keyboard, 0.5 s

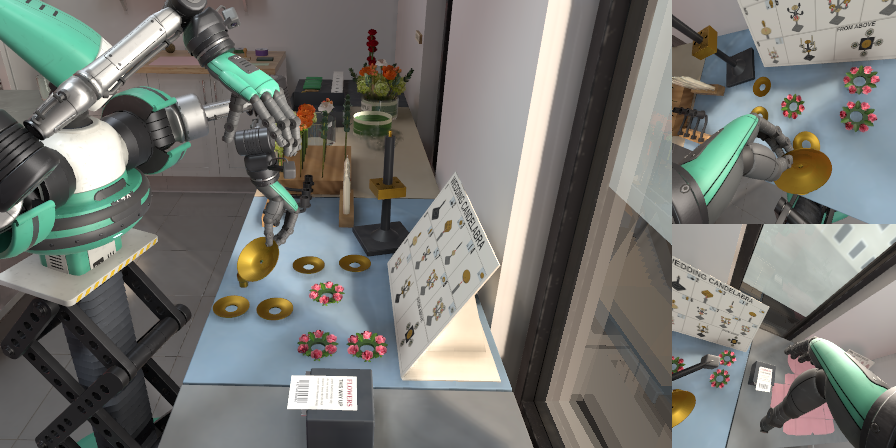R -118 273 809, -1 100 0, 94 1 -34, 96, tips 15 -12 123, 21 106 124, 4 106 125, -13 107 122, -28 104 102. L -133 556 984, -31 91 -28, -69 -41 -60, 0, tips 15 -42 123, 23 -54 124, 5 -53 123, -10 -42 56, -22 -42 51. Base. Camera 743, 0 46 89, 100 -1 0

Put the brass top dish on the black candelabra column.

L> d60 r55 w90 k7 q15 j6
